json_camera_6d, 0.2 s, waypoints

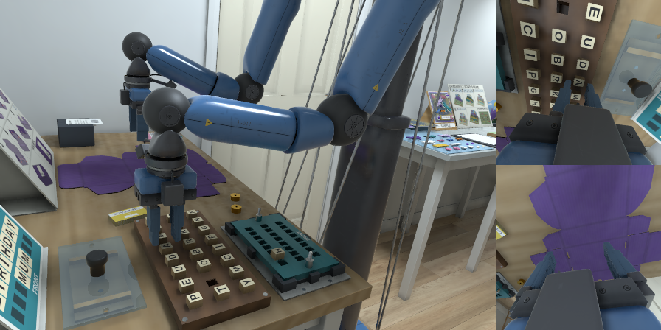R -304 -92 960, -9 94 33, -46 -33 82, 94. L -149 125 621, -9 94 33, -87 8 -48, 29. Base. Camera 369, 9 -94 -33
{"right": {"position": [-0.304, -0.092, 0.960], "rotation": [-0.881, 0.076, -0.467, -0.464, -0.333, 0.821], "gripper": 0.094}, "left": {"position": [-0.149, 0.125, 0.621], "rotation": [0.482, 0.331, -0.811, -0.871, 0.081, -0.484], "gripper": 0.029}, "base": [0.000, 0.000, 0.000]}

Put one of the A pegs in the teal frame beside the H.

{"right": {"position": [-0.304, -0.092, 0.959], "rotation": [-0.881, 0.076, -0.468, -0.464, -0.333, 0.821], "gripper": 0.094}, "left": {"position": [-0.149, 0.127, 0.622], "rotation": [0.482, 0.331, -0.811, -0.871, 0.081, -0.484], "gripper": 0.029}, "base": [0.000, 0.000, 0.000]}
